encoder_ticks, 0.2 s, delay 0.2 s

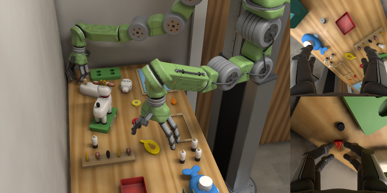R joints 42 23 37 26 165 99 -15, 535 -515 24, 23 14 -96, -53 85 0, 26, tips 18 -21 146, 18 21 146, -18 21 147, -18 -21 146. L joints 6 -8 96 29 108 161 -135, 514 240 251, -1 0 -100, 53 -85 -1, 126, tips 18 74 147, 18 -74 147, -18 -74 147, -18 74 147. Torso joints 746. Base. Camera 978 997 1115, -38 -69 -62, -87 49 0
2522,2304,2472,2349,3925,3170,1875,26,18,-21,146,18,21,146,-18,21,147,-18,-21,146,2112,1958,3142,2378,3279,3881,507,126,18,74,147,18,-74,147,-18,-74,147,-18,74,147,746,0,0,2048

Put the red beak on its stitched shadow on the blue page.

2523,2312,2437,2379,3925,3172,1875,0,18,-5,142,18,1,140,-18,0,140,-18,0,140,2112,1958,3142,2378,3279,3880,507,126,18,74,147,18,-74,147,-18,-74,147,-18,74,147,746,0,0,2048
